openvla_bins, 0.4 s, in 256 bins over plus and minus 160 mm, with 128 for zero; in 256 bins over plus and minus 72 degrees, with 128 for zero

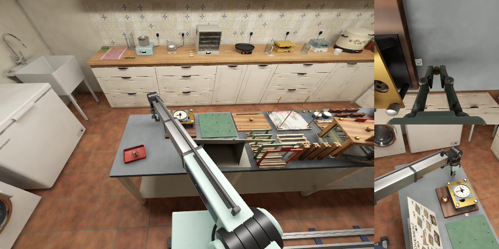R -246 -43 1171, 0 67 74, -100 3 -3, 15. Base. Head -2 48. Camera 900, 0 -67 -74

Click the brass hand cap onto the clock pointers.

159 83 81 128 128 128 0 128 128 128 128 128
